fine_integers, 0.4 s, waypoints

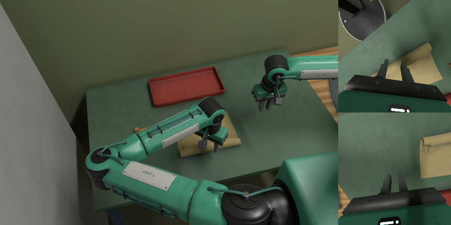R 552 -6 103, 0 1 -100, -5 100 1, 19. L 443 229 60, -4 -3 -100, 65 76 -5, 35. Base. Camera -129 402 1050, 61 -4 -79, -14 -99 -7
55236,-555,10305,792,-31375,-153,1864,44289,22871,6033,-10794,-29158,627,3540,0,0,0

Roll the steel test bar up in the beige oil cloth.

55247,-380,10283,793,-31345,-125,1864,44079,22575,5931,-11225,-29167,654,3540,-1,0,1
